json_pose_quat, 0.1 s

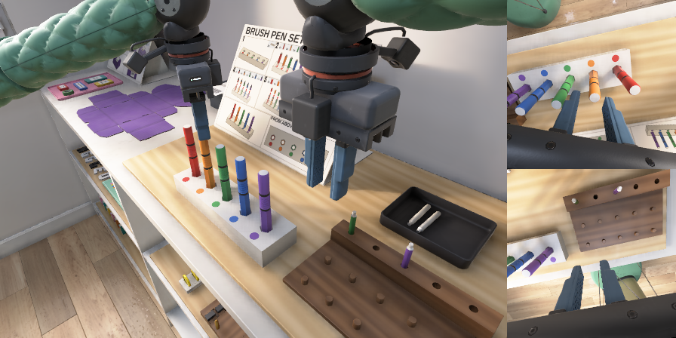R 552 26 211, 0 0 -100, -18 -98 0, 24. L 603 300 185, 0 0 -100, 58 81 0, 32. Camera 277 -103 435, 62 55 -56, 63 -78 -6
{"right": {"position": [0.552, 0.026, 0.211], "rotation": [0.000, -0.996, 0.093, 0.001], "gripper": 0.024}, "left": {"position": [0.603, 0.300, 0.185], "rotation": [0.001, 0.306, 0.952, 0.001], "gripper": 0.032}}

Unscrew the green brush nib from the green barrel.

{"right": {"rotation": [0.001, -0.996, 0.092, 0.001]}, "left": {"position": [0.598, 0.268, 0.202], "rotation": [-0.001, 0.306, 0.952, 0.001]}}
